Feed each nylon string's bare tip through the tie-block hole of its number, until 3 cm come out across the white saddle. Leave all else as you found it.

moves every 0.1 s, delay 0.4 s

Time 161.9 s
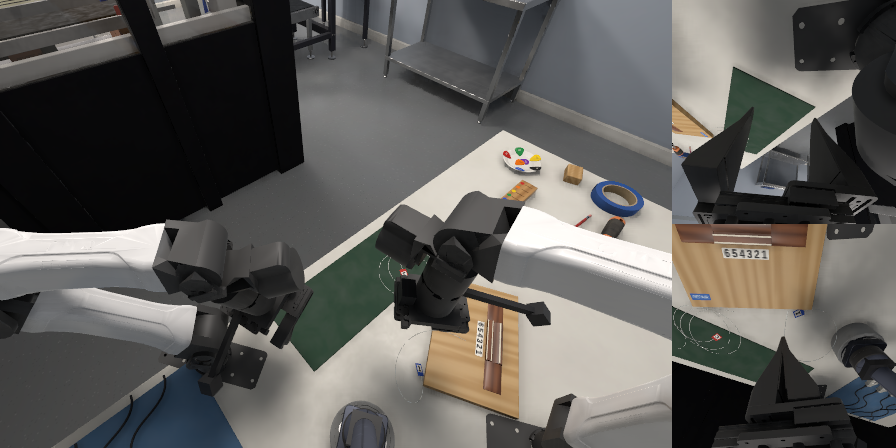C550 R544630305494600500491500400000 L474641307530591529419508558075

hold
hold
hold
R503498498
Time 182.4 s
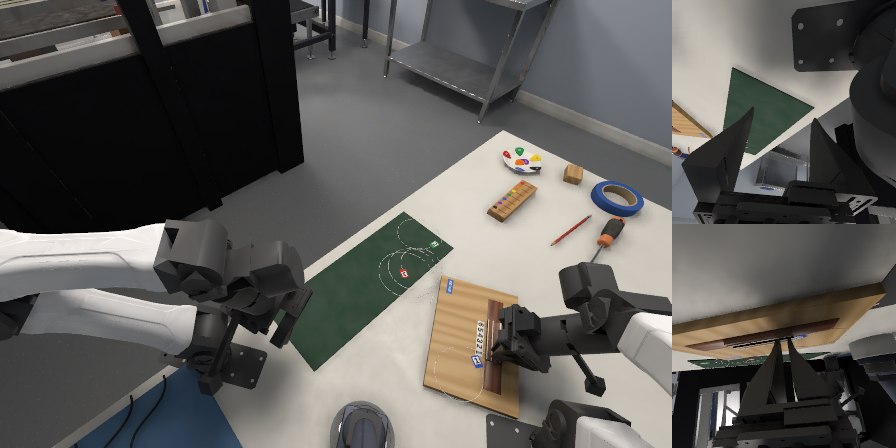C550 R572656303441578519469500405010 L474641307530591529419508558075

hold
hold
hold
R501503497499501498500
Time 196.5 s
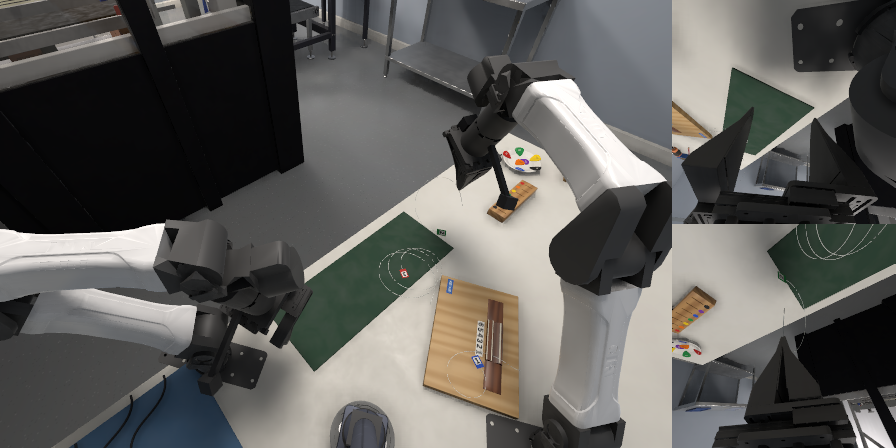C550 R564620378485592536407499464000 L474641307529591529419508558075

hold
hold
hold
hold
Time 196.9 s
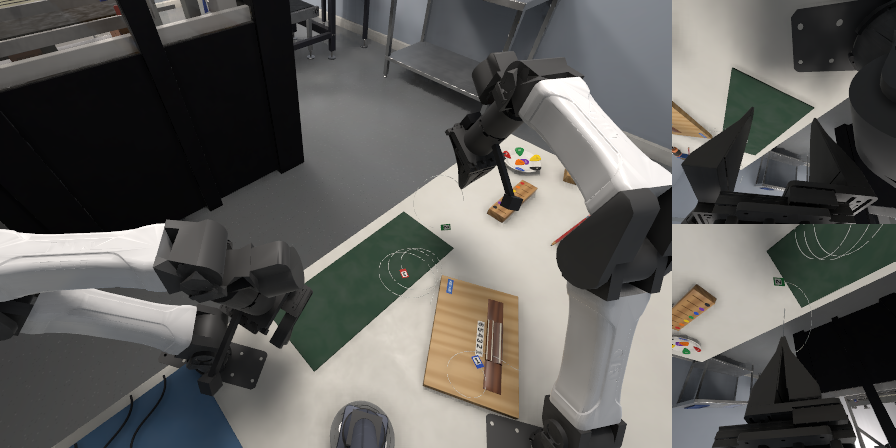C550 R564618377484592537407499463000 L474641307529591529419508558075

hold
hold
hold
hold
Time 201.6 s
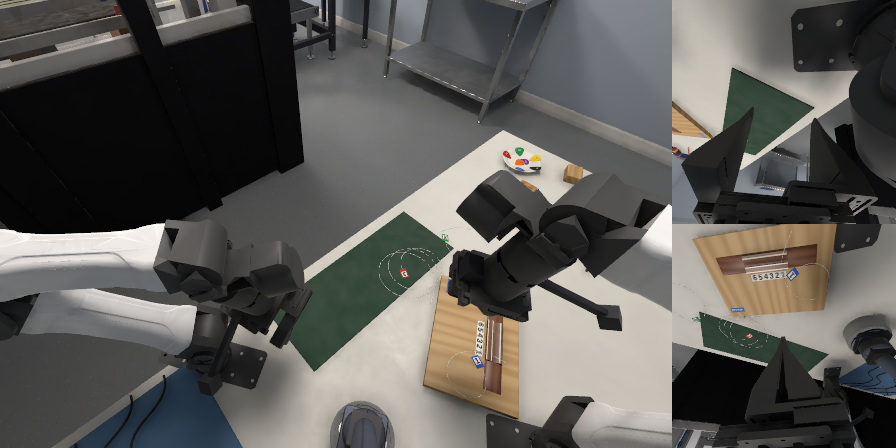C550 R558622306484598511479507403000 L474641307529591529419508558075

R496536508499496499500
R496538511
R497538513
R498534512
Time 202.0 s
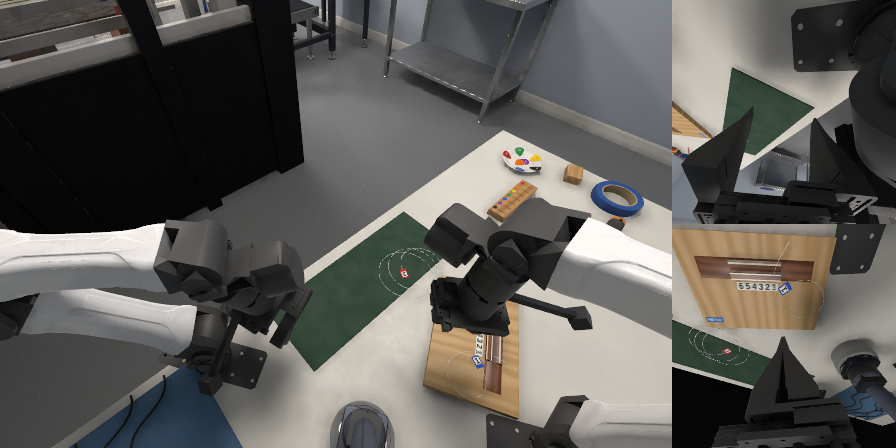C550 R556633304492600500493500400000 L474641307529591529419508558075

R498528509
R498522506499499500500
R499518505
R500511503
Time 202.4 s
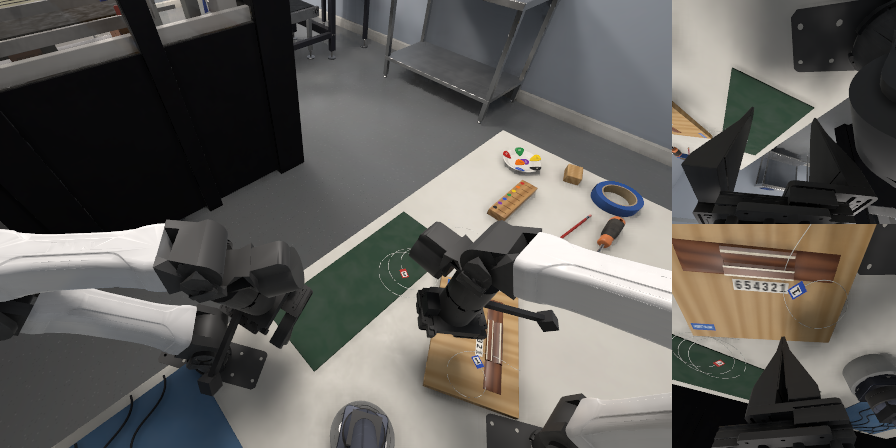C550 R554647309492600500495500400000 L474642307529591529419508558075

R501506501
hold
hold
R500493503500503501510
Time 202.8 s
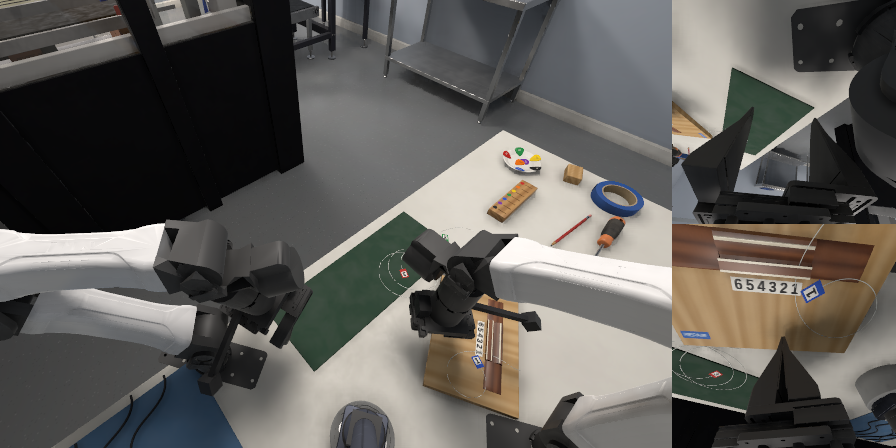C550 R553654312492600500496500400000 L474641307529591529419508558075

R500484506501507502500
R501480511503513503500
R502481514505517504500
R503484516507518505500
R503486516507518505500
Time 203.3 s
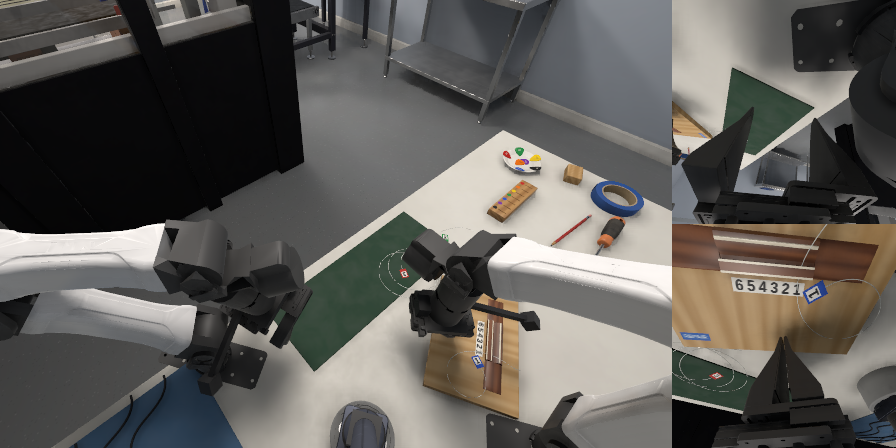C550 R554654312492600500495500400010 L474642307529591529419508558075

R503489515507518506500
R504491515507518506500
R505491515508518506500
R505493515508518506500
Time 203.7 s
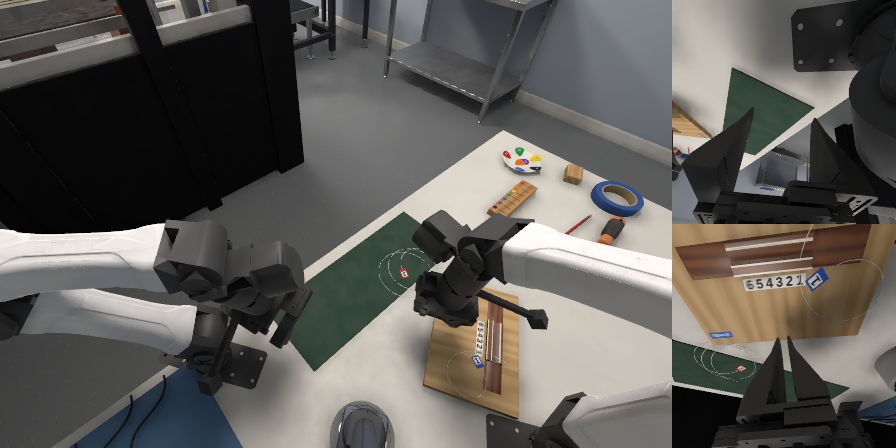C550 R555648316489599507475504403010 L474642307529591529419508558075

R505494515507518506500
R506495514507517507500
R506496515507518507500
R506496515507518507500
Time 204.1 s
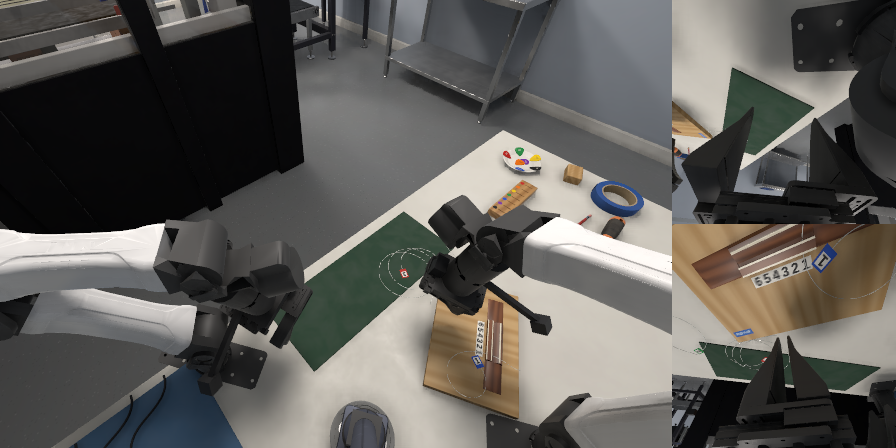C550 R556645321485597518453509412010 L474641307529591529419508558075

R505497516507517508500
R506497515506517508500
R506497515506517508500
R505497516505517509500
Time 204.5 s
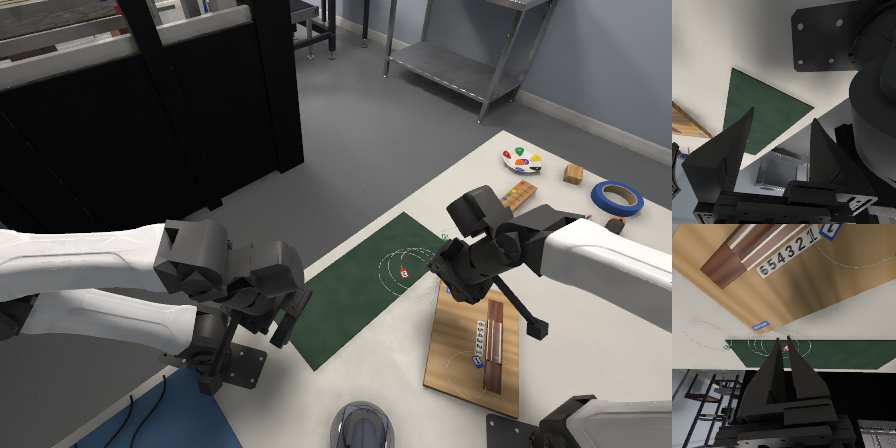C550 R558643327481593530433511426010 L474642307529591529419508558075

R505499516504518509500
R504501516503517509500
R503500518502517509500
R504499520501517510500
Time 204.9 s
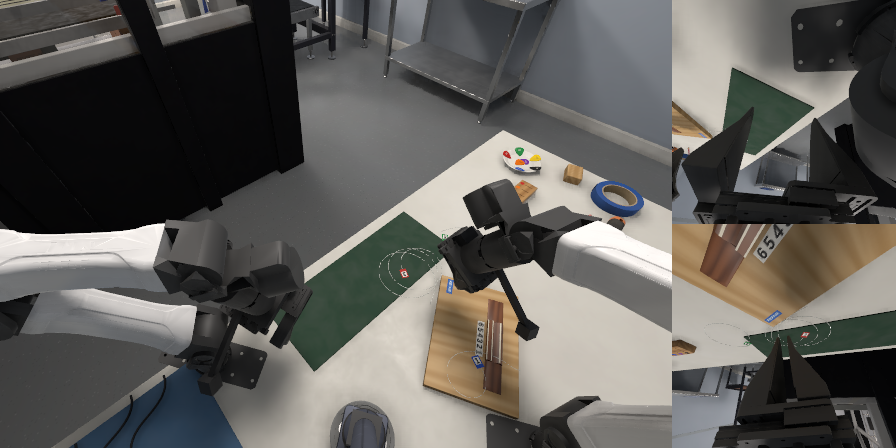C550 R560642333480589542417508444010 L474642307529591529419508558075

R505499521500518510500
R505497522500518509500
R504496523500517509500
R504496523499517509500
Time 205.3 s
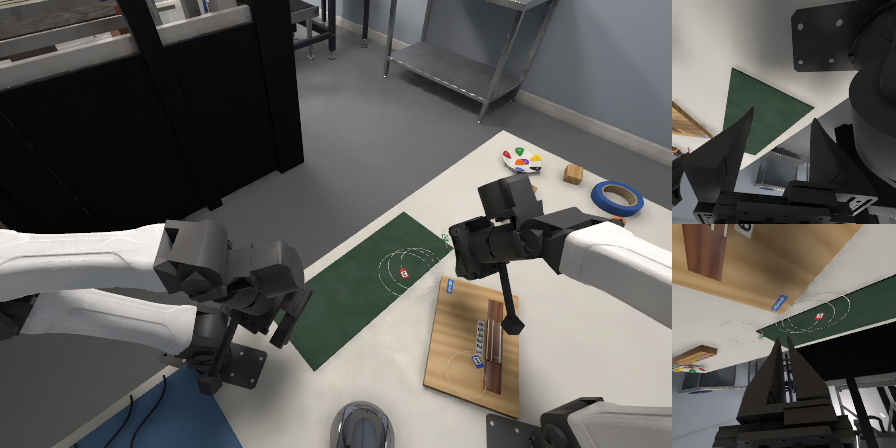C550 R561641340481584551406500465010 L474642307529591529419508558075

R505498521497517509500
R505500519495518508500
R505501518493518508500
R505501518492517507500
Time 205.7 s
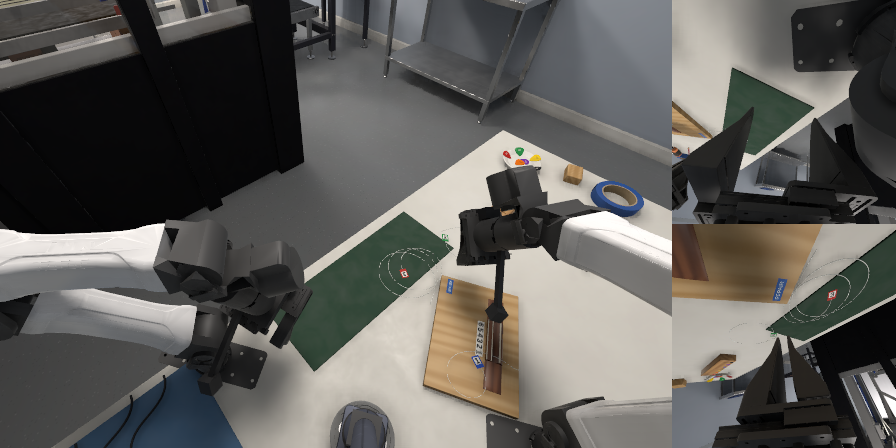C550 R563641346483583553401488488010 L474642307529591529419508558075

R505501518491517507500
R505502516491517506500
R506503516491517505500
R506504516490517504500
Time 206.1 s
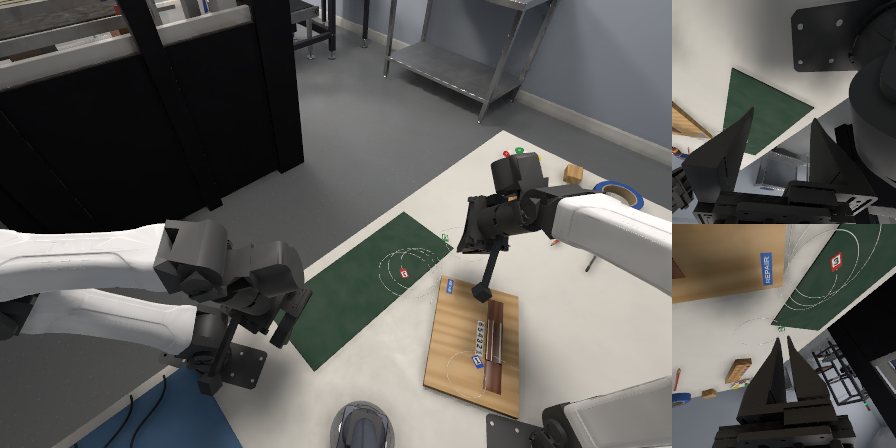C550 R565641353487585552403477512010 L474642307529591529419508558075

R506505517489517504500
R506505516489517504500
R506505515489517504500
R506505514489517503500
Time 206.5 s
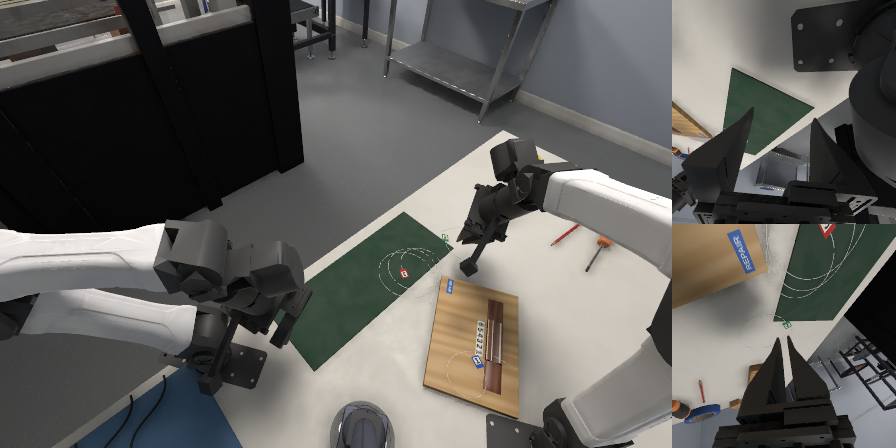C550 R567642360490589545411473536010 L474642307529591529419508558075

R506506515489517502500
R505507515489517502500
R505507514489517502500
R506508514489517501500
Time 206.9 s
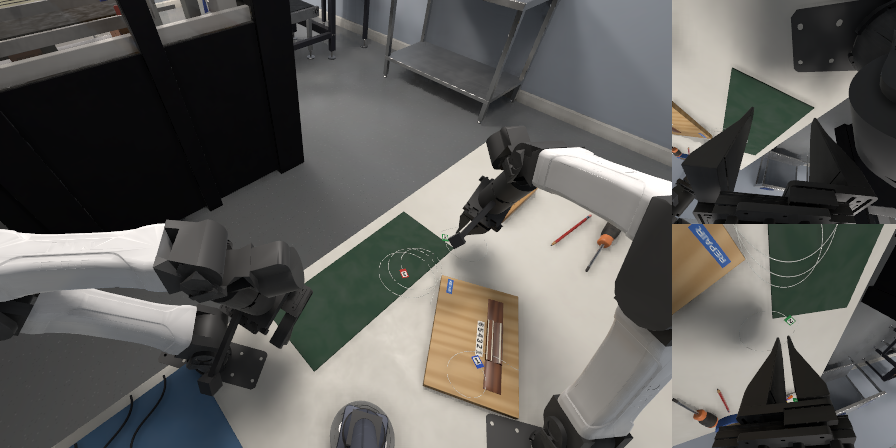C550 R569643366494594533422474558010 L474642307529591529419508558075

R507508514490517501500
R506509514490518501500
R505511513490518500500
R505512513491518500500
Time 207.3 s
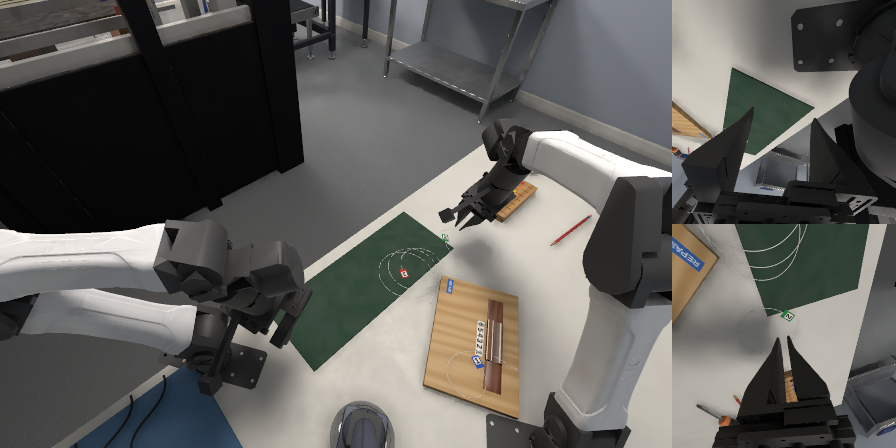C550 R570645372496598521438481576010 L474642307529591529419508558075

R505514512492518500500
R506515512493518500500
R506517512495514499500
R505518512498508499500
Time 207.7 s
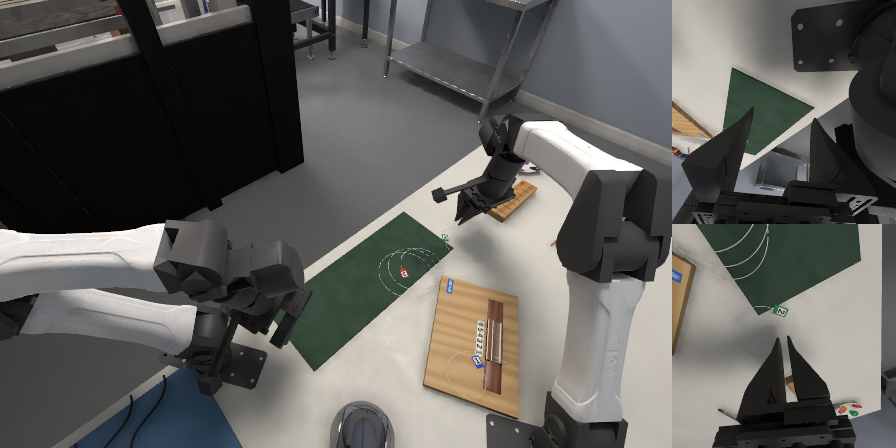C550 R571648377499600509458491590010 L474642307529591529419508558075

R503513508
hold
R503504502
hold
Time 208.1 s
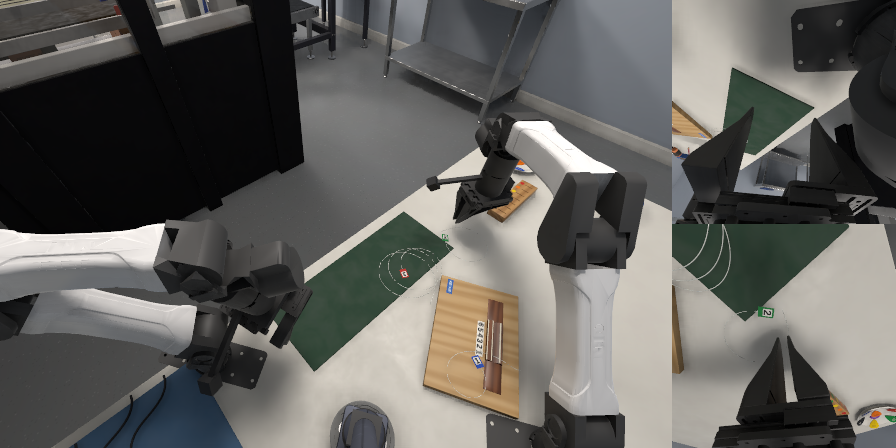C550 R573652382499600501478499598010 L474642307529591529419508558075

hold
R502506501
R503508501500502500500
R504512500
R504514498
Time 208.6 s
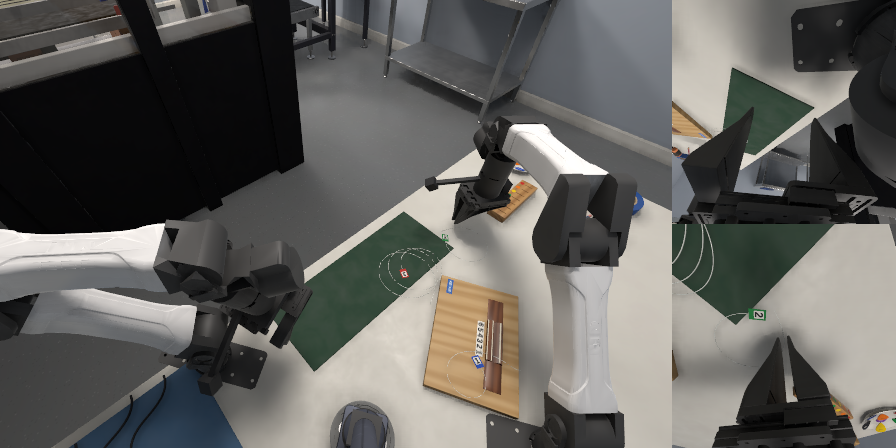C550 R573655384500600501480499598010 L474642307529591529419508558075

R503510499
R502507501
R502507501
R502509499499501499500
R502507498
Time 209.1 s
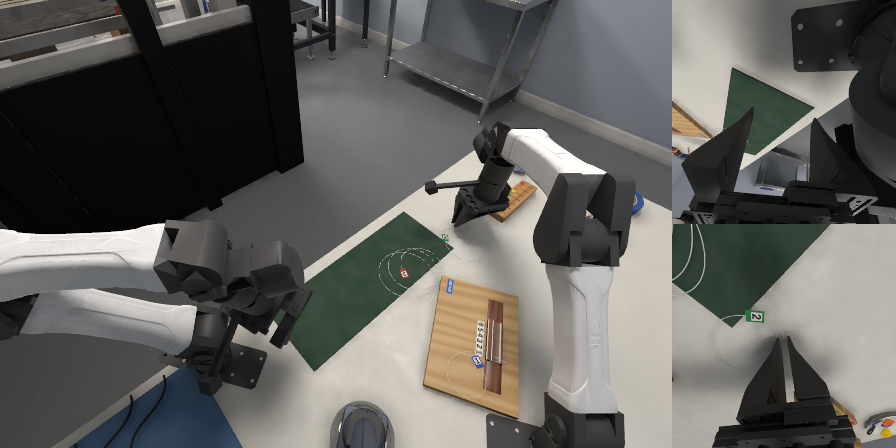C550 R574658383499600501481499598010 L474642307529591529419508558075

R503506499499501500503
R502506499
R502506498498500499495
hold
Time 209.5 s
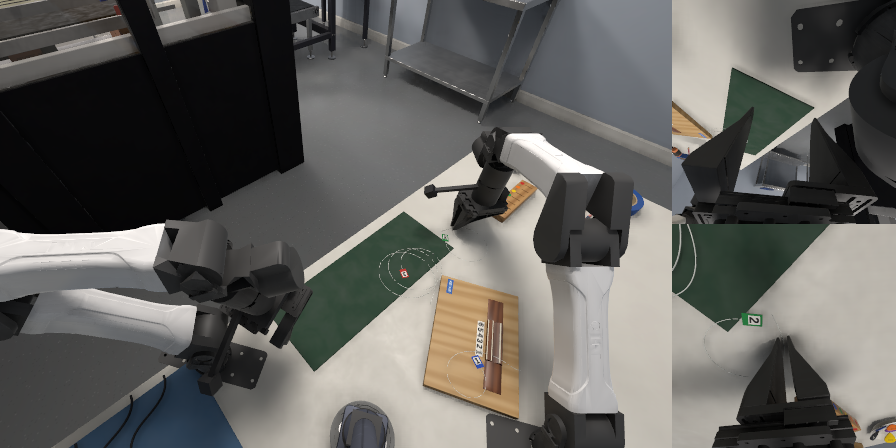C550 R574660384500600501481499598010 L474642307529591529419508558075

R503506499499501499500
hold
hold
hold
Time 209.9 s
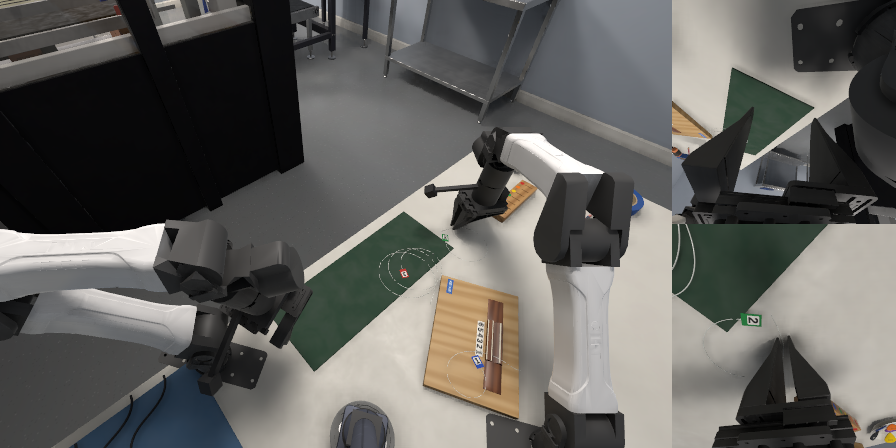C550 R574661384500600501481499598006 L474642307529591529419508558075

hold
hold
R502507498499501499497
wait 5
R501498501
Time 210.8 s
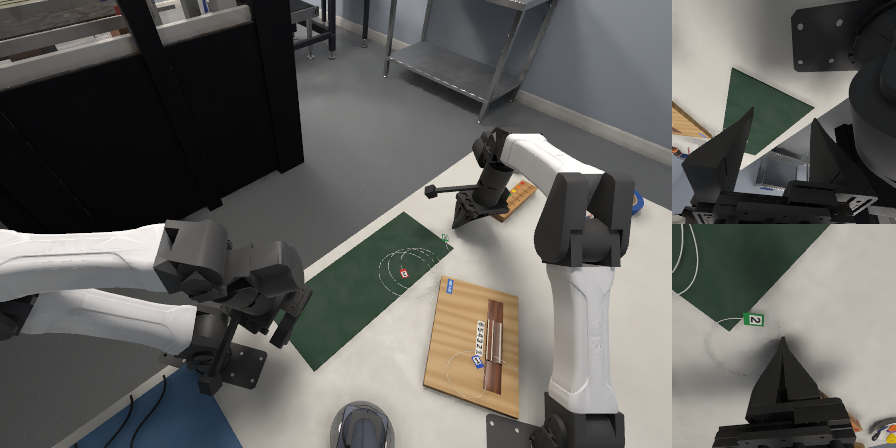C550 R574660383499600501482499598000 L474642307529591529419508558075

R501489501501500500500
R501482501
R498479500501499499500
R499472501504495498500
R498468501507489498500
R496468499508484498500
